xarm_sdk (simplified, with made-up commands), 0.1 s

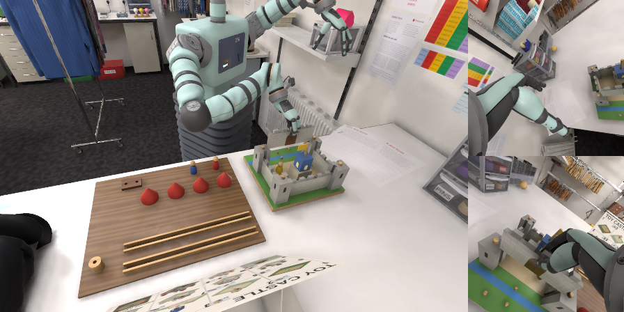R 463 -176 1123, 18 18 -97, 82 -57 5, 5, tips 13 32 104, 17 49 104, 4 49 105. L 468 -6 1354, 0 0 -100, -100 0 0, 81, tips 13 10 103, 18 -89 104, 3 -90 105. Base. Camera 666 -845 1567, -42 64 -65, 82 58 4
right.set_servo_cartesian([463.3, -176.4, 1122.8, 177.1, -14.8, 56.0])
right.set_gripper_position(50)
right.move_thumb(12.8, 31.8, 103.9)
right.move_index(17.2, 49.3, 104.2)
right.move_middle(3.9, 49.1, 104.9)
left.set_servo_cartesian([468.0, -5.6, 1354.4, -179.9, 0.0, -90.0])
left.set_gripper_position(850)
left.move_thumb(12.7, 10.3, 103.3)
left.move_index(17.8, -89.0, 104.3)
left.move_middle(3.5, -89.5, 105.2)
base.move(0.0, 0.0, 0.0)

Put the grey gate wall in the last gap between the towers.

right.set_servo_cartesian([464.0, -176.6, 1117.9, 177.2, -14.9, 55.9])
right.set_gripper_position(0)
right.move_thumb(13.8, 49.0, 97.0)
right.move_index(16.9, 39.4, 100.3)
right.move_middle(4.1, 42.1, 101.9)
left.set_servo_cartesian([468.0, -5.7, 1354.4, -179.9, 0.1, -90.0])
base.move(0.1, -0.1, 0.0)
